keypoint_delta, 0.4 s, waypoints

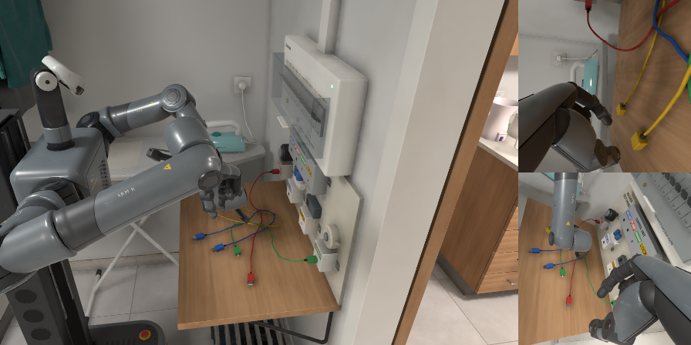R -71 481 677, 5 100 -7, 45 4 89, 18, tips 17 22 123, 26 70 125, 6 44 75, -13 40 67. L -132 753 1098, -63 69 36, -32 18 -93, 17, tips 17 -23 124, 26 -70 125, 6 -43 75, -13 -40 67. Base. Camera 815, 2 50 87, 100 -3 0

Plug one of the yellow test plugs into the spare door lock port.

R500500500498500496502500504t499500500i500500500m500500499r500500500 L492546502497501495499499503t499500500i500500500m500500500r500500500 B500500500
